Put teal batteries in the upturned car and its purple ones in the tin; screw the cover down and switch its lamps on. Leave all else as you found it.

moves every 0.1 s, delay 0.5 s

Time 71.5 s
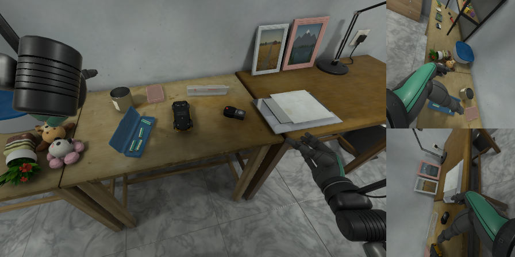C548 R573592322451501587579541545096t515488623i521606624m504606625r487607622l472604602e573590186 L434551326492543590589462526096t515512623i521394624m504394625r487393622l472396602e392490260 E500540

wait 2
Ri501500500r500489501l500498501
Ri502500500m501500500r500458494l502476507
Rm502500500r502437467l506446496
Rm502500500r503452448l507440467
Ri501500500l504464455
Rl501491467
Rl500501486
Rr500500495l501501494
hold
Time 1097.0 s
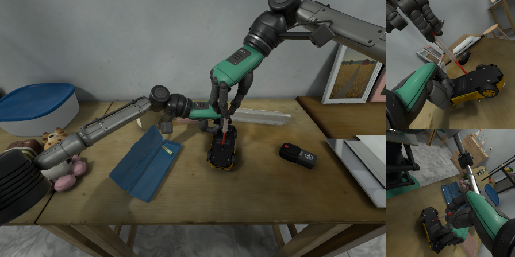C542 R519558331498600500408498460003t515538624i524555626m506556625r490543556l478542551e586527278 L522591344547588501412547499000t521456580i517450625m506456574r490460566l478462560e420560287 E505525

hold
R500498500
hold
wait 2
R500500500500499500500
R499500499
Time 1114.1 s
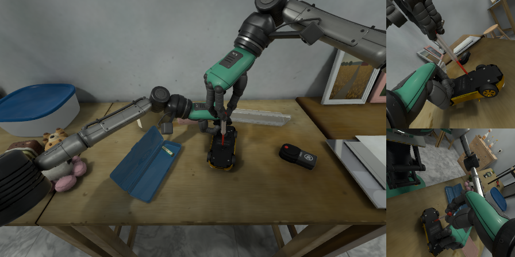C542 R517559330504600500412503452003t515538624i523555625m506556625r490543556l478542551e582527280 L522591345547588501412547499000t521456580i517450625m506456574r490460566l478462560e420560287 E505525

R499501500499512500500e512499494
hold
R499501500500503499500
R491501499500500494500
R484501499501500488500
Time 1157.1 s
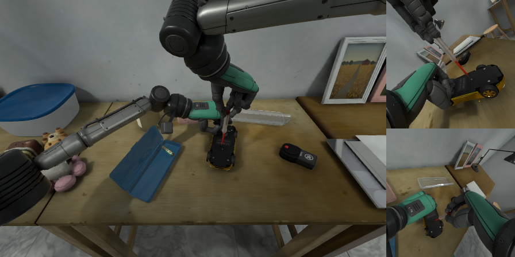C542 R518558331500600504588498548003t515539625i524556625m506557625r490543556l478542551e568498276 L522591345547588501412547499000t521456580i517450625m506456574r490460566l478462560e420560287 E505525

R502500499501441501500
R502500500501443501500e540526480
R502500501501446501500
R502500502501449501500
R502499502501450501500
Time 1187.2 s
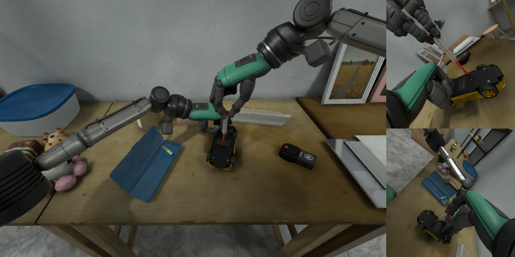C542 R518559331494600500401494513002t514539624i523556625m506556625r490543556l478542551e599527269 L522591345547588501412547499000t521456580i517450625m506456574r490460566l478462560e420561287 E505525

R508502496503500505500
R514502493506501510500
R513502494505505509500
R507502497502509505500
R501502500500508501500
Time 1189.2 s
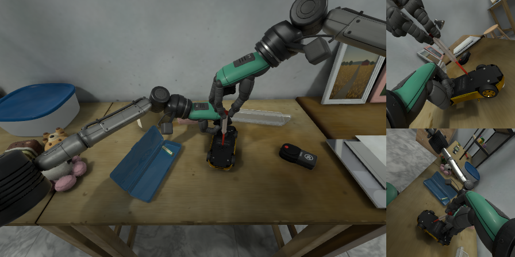C542 R519559331493600501401493509002t513539624i523555625m506557625r490543556l478542551e600527269 L522591345547588501412547499000t521456580i517449625m506456574r490460566l478462560e420561287 E505525

R487502508495495491500
R494502504497490496500
hold
R503502500501496501500 Li500498500
R509502496503499506500 Li500498500
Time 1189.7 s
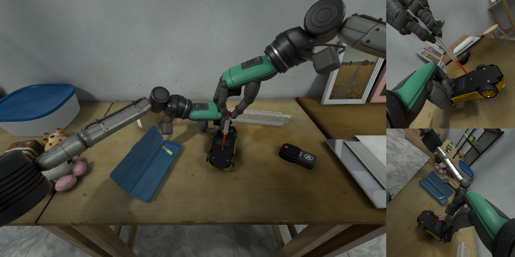C542 R519559331491600502402491518002t514539624i523555625m506556625r490543556l478542551e602528267 L522591345547588501412547499000t521456580i517449625m506456574r490460566l478462560e420561287 E505525

R514502493506500510500
R513502494504505509500e525507480
R506502497502509505500
R501502500500508501500
R498502501499504499500 Li499498500
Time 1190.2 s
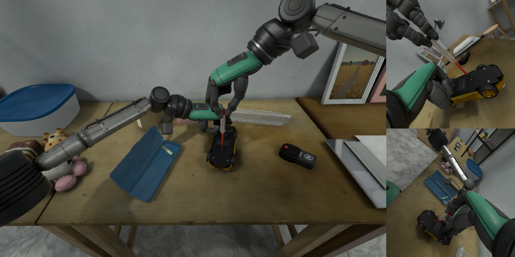C542 R517559332499600497400499509002t514539624i523555625m506556625r490543556l478542551e595526273 L522591345547588501412547499000t521456580i517449625m506456574r490460566l478462560e420561287 E505525

R492502504496501494500
R486502508494500489500
R488502507495497491500
R495502503498495496500
R504502499501496502500
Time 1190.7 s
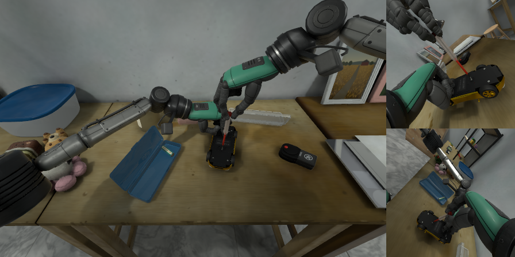C542 R520559330489599504402488517002t514539624i523555625m506556625r490543556l478542551e604528266 L522591345547588501412547499000t521456580i517449625m506456574r490460566l478462560e420561287 E505525

R509501497503498505500
hold
R503502499501500502500
Rt504519493
hold
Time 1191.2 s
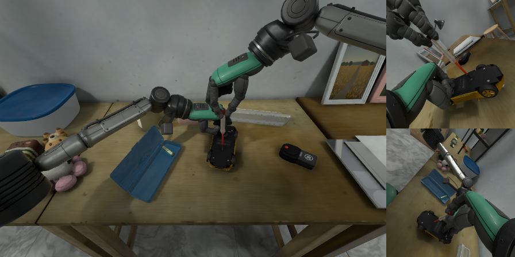C542 R517559332499600497401500515002t514539624i523555625m506556625r490543556l478542551e596525272 L522591345547588501412547499000t521456580i517449625m506456574r490460566l478462560e421561287 E505525

hold
R497502503498500497500
R493502505497499495500
R493502504497497495500
R497502502499495498500
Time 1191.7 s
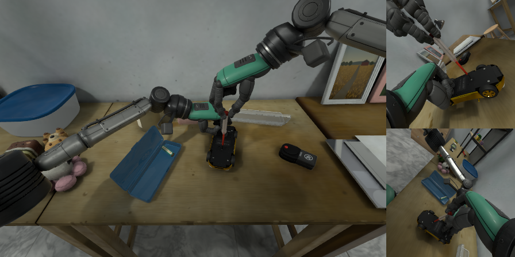C542 R518559331495600500401495514002t514539624i523555625m506556625r490543556l478542551e599527269 L522591345547588501412547499000t521456580i517449625m506456574r490460566l478462560e420561287 E505525

hold
R502502500500498501500
R509502496503500506500
R515502493506501510500e527509480
R514502494505505509500
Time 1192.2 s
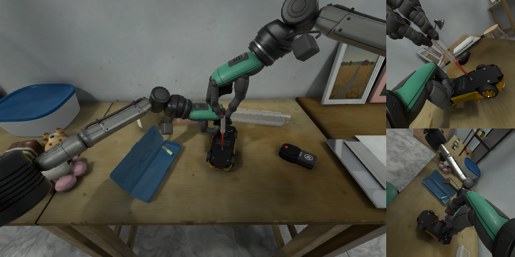C542 R516559332499600497401500512002t515539624i523555625m506556625r490543556l478542551e595526272 L522591345547588501412547499000t521456580i517449625m506456574r490460566l478462560e420561287 E505525

R506502497501508505500
hold
R498502502499503499500
R492502505497501494500
R486502508494500489500
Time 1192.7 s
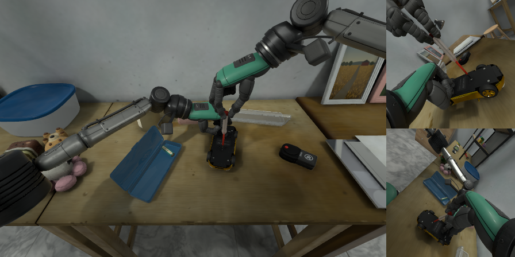C542 R519559331493600501401493510002t515539624i523555625m506556625r490543556l478542551e600528269 L522591345547588501412547499000t521456580i517449625m506456574r490460566l478462560e421561287 E505525

R488502507495498491500
R495502503498496496500
R504501498501496502500t502519492m500491495
R508501496503498505500
R507501497
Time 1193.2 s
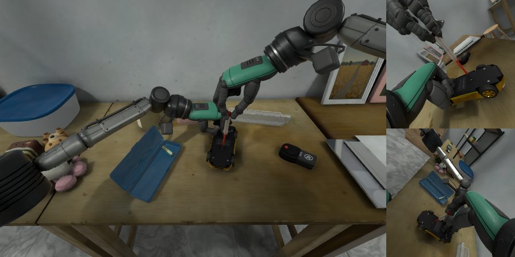C542 R519559331492600502402491517002t515539624i523555625m506556625r490543556l478542551e602528267 L522591345547588501412547499000t521456580i517450625m506456574r490460566l478462560e420561287 E505525

R503502499501500502500
hold
hold
R501501501
hold
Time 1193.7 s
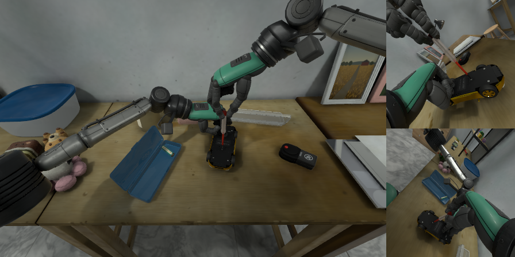C542 R518559332496600499401496513002t515539624i523555625m506556625r490543556l478542551e598527270 L522591345547588501412547499000t521456580i517450625m506456574r490460566l478462560e420561287 E505525

hold
R496501503498500497500
R493502505497499495500
R493502504498497495500
R497502502499495498500
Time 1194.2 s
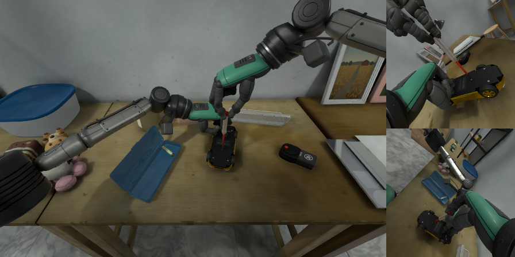C542 R518559331495600500401495513002t515539624i523555625m506556625r490543556l478542551e599527269 L522591345547588501412547499000t521456580i517449625m506456574r490460566l478462560e420561287 E505525

R501501501499496500500
R502502500500498501500
R509502496503499506500e516504489
R515502493506501510500
R513502494504506509500 Li500498500
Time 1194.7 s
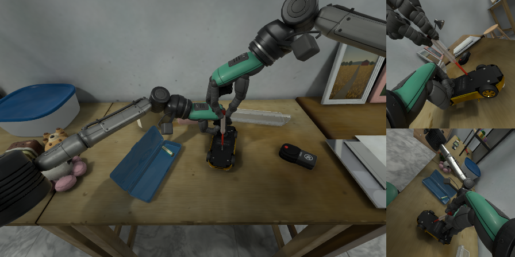C542 R517559332499600497401500512002t515539624i523555625m506556625r490543556l478542551e595526272 L522591345547588501412547499000t521456580i517449625m506456574r490460566l478462560e420561287 E505525

R506502497501510505500
R500502500500508502500
R498502501499504499500t501519493
R492501504497501494500
R487501508494500489500
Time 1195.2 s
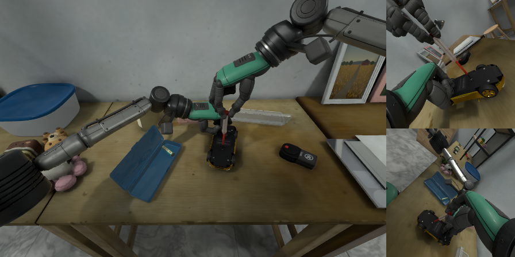C542 R519559331493600501401493508002t515539624i523555625m506556625r490543556l478542551e600527269 L522591345547588501412547499000t521456580i517449625m506456574r490460566l478462560e420561287 E505525

R488501508495497491500
R495502504498495496500
R504501499501496502500
R509501496503498505500
R507501497503500505500
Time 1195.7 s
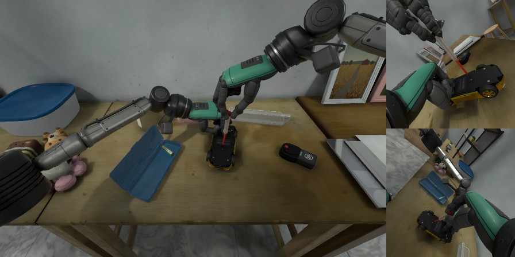C542 R519559331492600502402491518002t514539624i523555625m506556625r490543556l478542551e602527267 L522591345547588501412547499000t521456580i517449625m506456574r490460566l478462560e420561287 E505525

Li499498500
Li499498500
hold
hold
R498501502498500498500
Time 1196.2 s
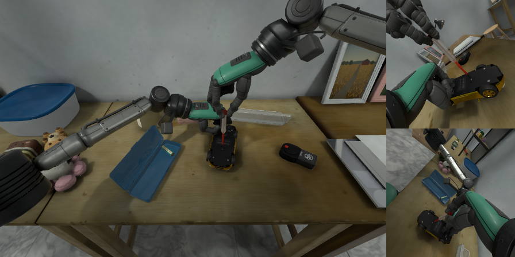C542 R518559332497600499401497513002t514539624i523555625m506556625r490543556l478542551e598526270 L522591345547588501412547499000t521456580i517449625m506456574r490460566l478462560e420561287 E505525

R495501503497499496500
R494502504498495496500
R496502503499492497500
R499502502499496499500
R501502500500502501500e503497497
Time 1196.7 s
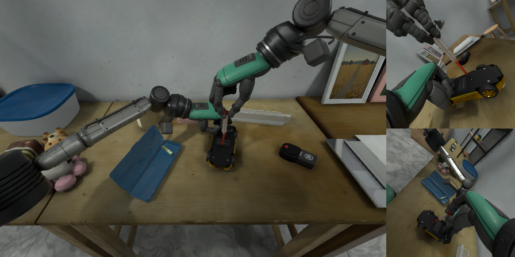C542 R518559331495600500401495514002t514539624i523555625m506556625r490543556l478542551e599527269 L522591345547588501412547499000t521456580i517449625m506456574r490460566l478462560e420561287 E505525

R509502496503504506500
R515501492506502510500
R514502494504499509500
R506502498502498504500
R500502501500504501500
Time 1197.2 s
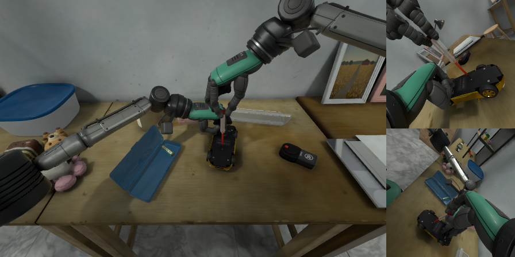C542 R516559332499600497400500508002t514539624i523555625m506556625r490543556l478542551e594526273 L522591345547588501412547499000t521456580i517449625m506456574r490460566l478462560e420561287 E505525

R499502500499510501500
hold
R500502501499502499500
R492501505497499493500
R485501509495499489500
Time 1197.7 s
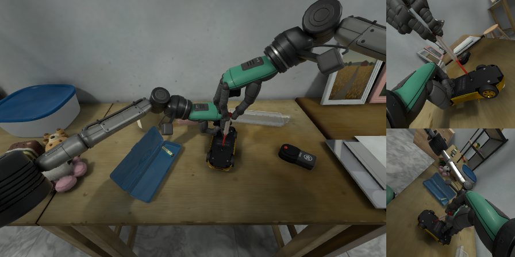C542 R520560330489599503401489509002t514539624i523555625m506556625r490543556l478542551e602529267 L522592345547588501412547499000t521456580i517450625m506456574r490460566l478462560e420561287 E505525

R487502507495501491500
hold
R501501501499499499500
R502501501500496501500
R504502499502496503500
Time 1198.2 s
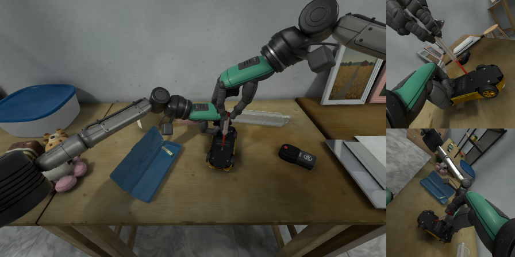C542 R518560331494600500402494517002t514539624i523555625m506556625r490543556l478542551e601528268 L522592345547588501412547499000t521456580i517450625m506456574r490460566l478462560e420561287 E505525

R507501497503498505500
R507501497
R504501499501500502500
hold
hold
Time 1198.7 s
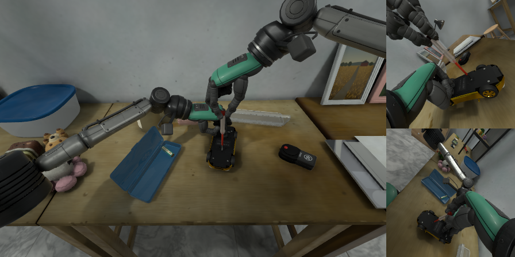C542 R517560332499600497401499514002t514539624i523555625m506556625r490543556l478542551e596526272 L522592345547588501412547499000t521456580i517450625m506456574r490460566l478462560e420561287 E505525

hold
hold
R500500501
R500499501
hold
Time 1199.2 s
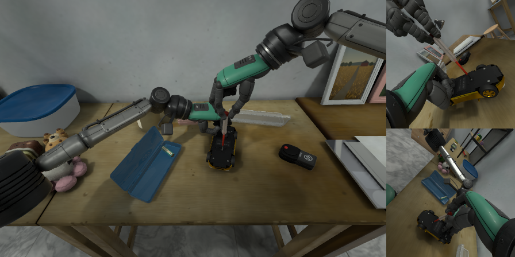C542 R518560331495600500401495513002t514539624i523555625m506556625r490543556l478542551e599528270 L522592345547588501412547499000t521456580i517449625m506456574r490460566l478462560e421561287 E505525

hold
hold
hold
hold
R500500500
hold
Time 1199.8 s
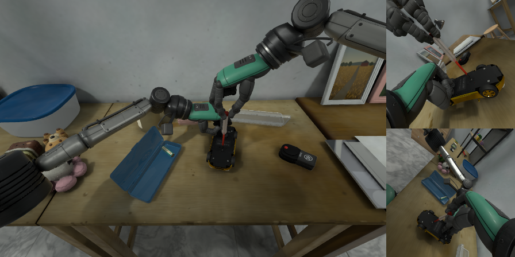C542 R518559332495600500401495513002t514539624i523555625m506556625r490543556l478542551e599528270 L522592345547588501412547499000t521456580i517450625m506456574r490460566l478462560e420561287 E505525

hold
hold
R500501501
hold
R500502500
hold
hold
Rt503519493m499491496
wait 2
R496501503498500497500
R492501505497501495500
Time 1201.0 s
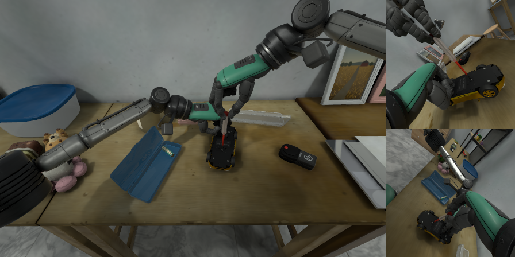C542 R518559331495600500401495513002t514539624i523555625m506556625r490543556l478542551e599528270 L522592345547588501412547499000t521456580i517449625m506456574r490460566l478462560e420561287 E505525

R493501504498503496500e491490506
R497501502499506498500e500494500
hold
R502501500500502501500
R508501496503501506500
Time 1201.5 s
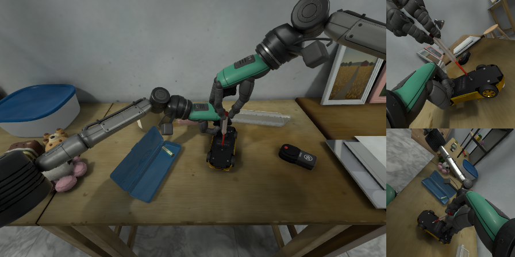C542 R518560332496600499401496514002t514539624i523555625m505556625r490543556l478542551e598528270 L522592345547588501412547499000t521456580i517450625m506456574r490460566l478462560e420561287 E505525

R514501493506499511500
R513501494505493509500
R506502498503487504500
R500501501501490501500t502519493i498489495
R498501502499495499500
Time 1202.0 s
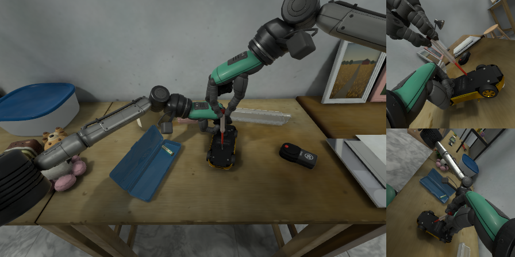C542 R516559332499600497402500519002t514539624i523555625m505556625r490543556l478542551e597525271 L522591344547588501412547499000t521456580i517449625m506456574r490460566l478462560e420560287 E505525

R493501505496499494500
R486501508494501489500e475484518
R487501507495507491500
R494501503498512495500
R500501500501511499500
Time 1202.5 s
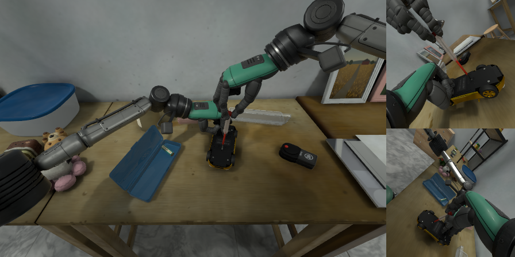C542 R520559330489599503401488507002t514539624i523555625m505556625r490543556l478542551e602529267 L522591344547588501412547499000t521456580i517450625m506456574r490460566l478462560e420560287 E505525

R503501499501505501500
R509501496503501506500
R514501493506499511500
R513501494505493509500
R506501498503487504500
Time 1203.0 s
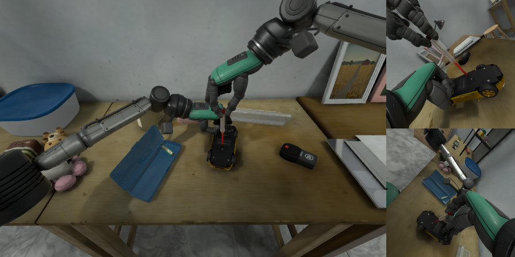C542 R516559332500600496401500515001t514539624i523555625m505556625r490543556l478542551e596525272 L522591344547588501412547499000t521456580i517449625m506456574r490460566l478462560e421560287 E505525

R500501501501489501500
R498501502499495499500
R493501505496500494500
R487500508494501489500
R487501507495504491500
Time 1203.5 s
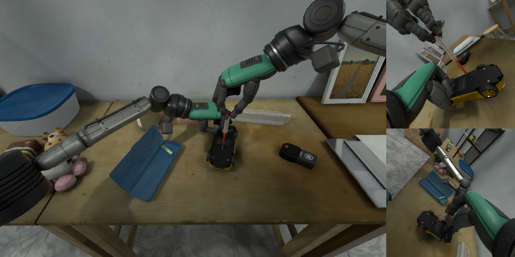C542 R520559330490599503402490516001t514539624i523555625m505556625r490543556l478542551e603528266 L522591345547588501412547499000t521456580i517450625m506456574r490460566l478462560e420561287 E505525

R494501503498506496500e496491501
R504501498502505502500
R509499496504502506500
R507500497 Li500498500
hold
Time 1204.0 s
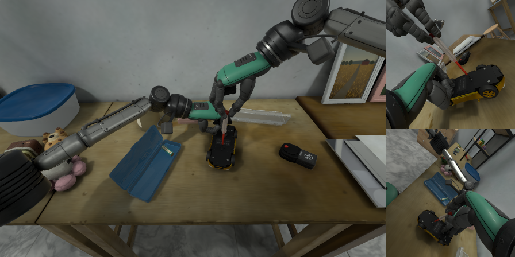C542 R518559332496600498400496507001t514539624i523555625m505556625r490543556l478542551e596527271 L522591345547588501412547499000t521456580i517450625m506456574r490460566l478462560e420561287 E505525

hold
hold
hold
R500499501
R500498501
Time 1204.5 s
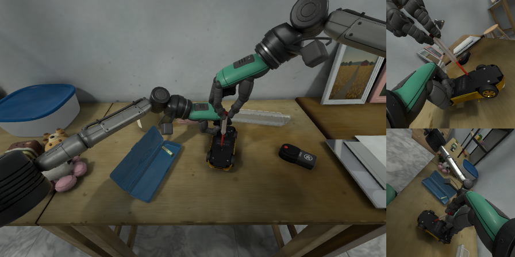C542 R518559331495600500401495513001t514539624i523555625m505556625r490543556l478542551e599527270 L522592345547588501412547499000t521456580i517450625m506456574r490460566l478462560e420561287 E505525

R501498501
Li499498500
R502500501
hold
hold
R501501500
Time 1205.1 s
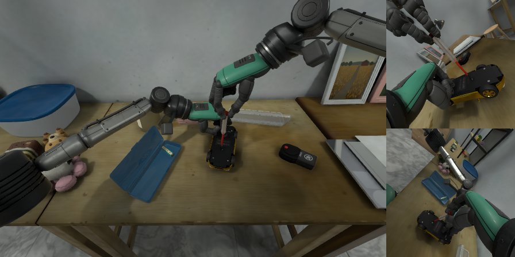C542 R518559331495600500401495513001t514539624i523555625m505556625r490543556l478542551e599527269 L522592345547588501412547499000t521456580i517449625m506456574r490460566l478462560e420561287 E505525

hold
hold
hold
R500500501
hold
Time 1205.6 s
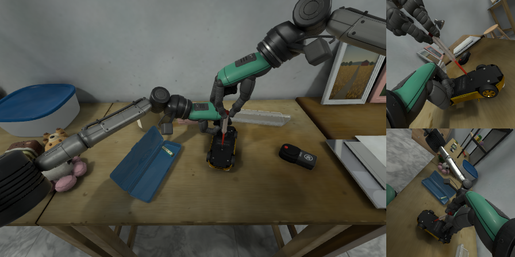C542 R519559332495600500401495513001t514539624i523555625m505556625r490543556l478542551e599527269 L522592345547588501412547499000t521456580i517449625m506456574r490460566l478462560e420561287 E505525

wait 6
R500501500
hold
R500502500
hold
R500502501
hold
Li500499500
hold
hold
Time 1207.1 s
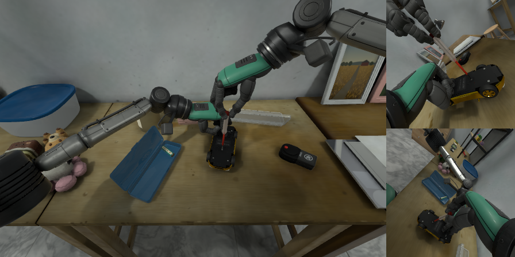C542 R519559331495600500401495513001t514539624i523555625m505556625r490543556l478542551e599527269 L522592345547588501412547499000t521456580i517449625m506456574r490460566l478462560e420561287 E505525

hold
R499502501499500499500
R497502502498500497500
R496502503498498497500
R496502503498495497500
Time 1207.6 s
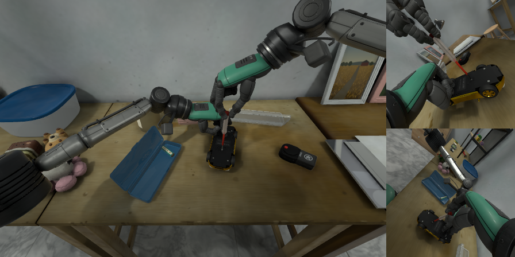C542 R519559332495600500401495513001t514539624i523555625m505556625r490543556l478542551e599527269 L522592345547588501412547499000t521456580i517450625m506456574r490460566l478462560e420561287 E505525

R498502502499494498500
R499502501499495499500
R500502500500500500500
R500502500500503500500 Li499498500
R503502498501503502500
R506502497502502504500
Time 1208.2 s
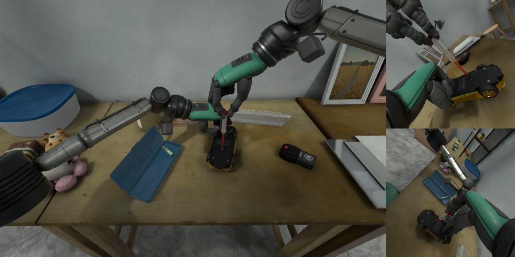C542 R518559332498600498401498511001t514539624i523555625m505556625r490543556l478542551e596526272 L522592345547588501412547499000t521456580i517450625m506456574r490460566l478462560e420561287 E505525

R509502496503501506500
R509502496503500506500
R505502498502498504500
R502502500501497502500
R500502501500504501500
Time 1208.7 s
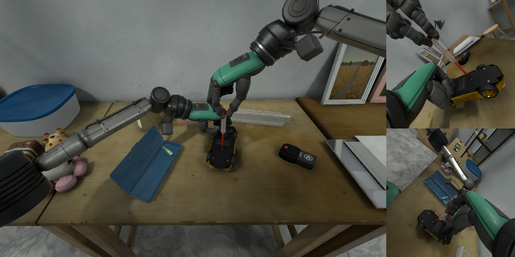C542 R518559332498600498400498510001t514539624i523555625m505556625r490543556l478542551e596527272 L522592345547588501412547499000t521456580i517450625m506456574r490460566l478462560e420561287 E505525

R500502500499511500500t504519492i498489495m501491496
R500502500499508500500
R499502500500501499500e501496499
R497502502499498497500
R494501504497499495500
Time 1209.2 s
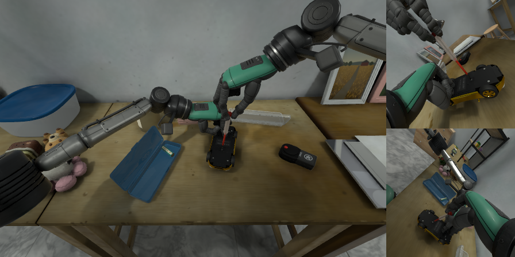C542 R520559331490599502401490508001t514539624i523555625m505556625r490543556l478542551e601529268 L522592345547588501412547499000t521456580i517449625m506456574r490460566l478462560e420561287 E505525

R492501505496500494500
R492502505497500494500
R495502503498501496500
hold
R502502500500499501500
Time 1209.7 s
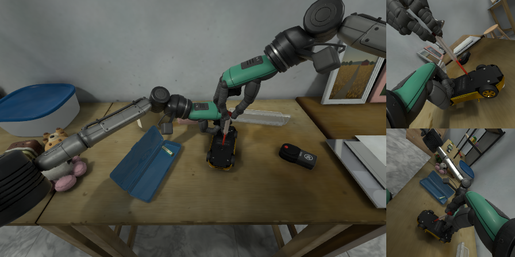C542 R520559331491600502402491516002t515539624i524555625m507556625r490543556l478542551e602528267 L522591345547588501412547499000t521456580i517449625m506456574r490460566l478462560e420561287 E505525

R503502499501496502500
R504502498501496503500
R505502498501498503500
R504502499501499502500
hold
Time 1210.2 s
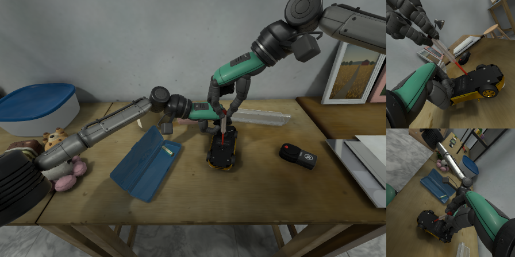C542 R517559332498600498402499517002t515539624i524555625m507556625r490543556l478542551e597525271 L522591345547588501412547499000t521456580i517449625m506456574r490460566l478462560e420561287 E505525

hold
R498502503499500498500
R496502504498500496500
R495502505497495496500
R496502503497492497500
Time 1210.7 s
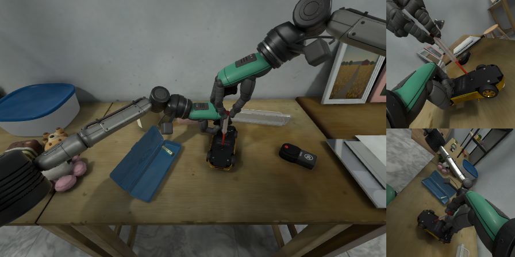C542 R519559331494600500401494513002t515539624i524555625m507556625r490543556l478542551e599527269 L522591345547588501412547499000t521456580i517449625m506456574r490460566l478462560e420561287 E505525

R497502502498496498500
R500502500500502500500
R509502496504503506500
R516502493506501510500
R513502494505499509500 Li500498500
